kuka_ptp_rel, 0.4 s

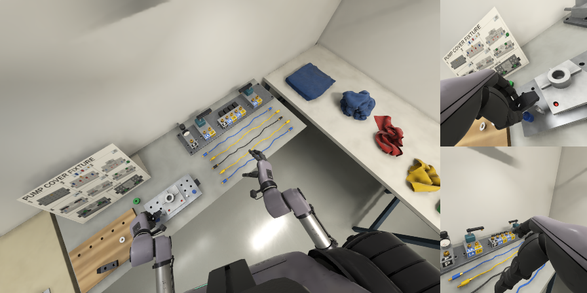R joints -40 17 136 163 34 -108, 342 -197 1090, 57 32 -75, 75 -57 33, 96, tips 15 -12 123, 26 105 124, 5 106 125, -16 106 122, -40 102 103. L joints -40 2 120 -22 -50 41, 244 327 964, -1 1 -100, -87 -49 0, 22, tips 15 -27 124, 22 -65 125, 5 -65 125, -12 -42 56, -28 -39 51. Torso joints 678. Base. Camera 213 -17 1765, 35 -11 -93, -30 -95 0

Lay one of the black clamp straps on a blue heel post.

R: PTP_REL {A1 0.00, A2 0.10, A3 0.02, A4 -0.04, A5 0.04, A6 0.11}
L: PTP_REL {A1 0.35, A2 -3.18, A3 -0.95, A4 4.09, A5 3.77, A6 -11.80}
L: GRIP(7.6)
